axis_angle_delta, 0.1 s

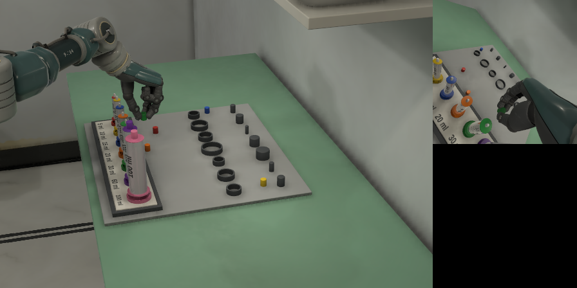R 479 -89 152, 1 0 -100, 84 55 1, 5, tips 15 36 124, 24 55 125, 7 56 126, -10 43 56, -22 42 51. Camera 590 -1510 805, 3 89 -46, 100 -4 -2

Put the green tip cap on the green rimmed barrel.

position: -0.7 0.0 0.7; rotation: 0.15 0.08 0.98 3.2; gripper: 0.0; thumb: 0.0 1.2 -0.4; index: -0.1 -0.4 -0.1; middle: -0.1 -0.7 -0.3; ring: 0.0 0.0 0.0; little: 0.1 -0.1 0.1
